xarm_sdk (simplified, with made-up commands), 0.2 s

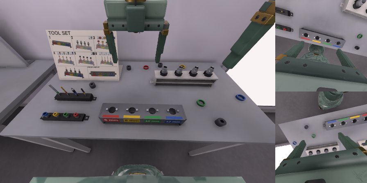R 332 -244 1205, 0 0 -100, 0 100 0, 110. L 412 3 1166, 0 0 -100, 0 -100 0, 110. Base. Head 0 50. Camera 170 0 1304, 64 0 -76, 0 -100 0
right.set_servo_cartesian([331.8, -244.0, 1205.1, 180.0, 0.0, 180.0])
right.set_gripper_position(850)
left.set_servo_cartesian([412.0, 3.0, 1166.3, 180.0, 0.0, 0.1])
left.set_gripper_position(850)
base.move(0.0, 0.0, 0.0)
head.move(-0.1, 49.8)

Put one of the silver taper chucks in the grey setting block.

right.set_servo_cartesian([331.5, -244.2, 1204.6, 180.0, 0.0, 180.0])
right.set_gripper_position(541)
left.set_servo_cartesian([412.6, 2.9, 1165.8, 180.0, 0.0, 0.1])
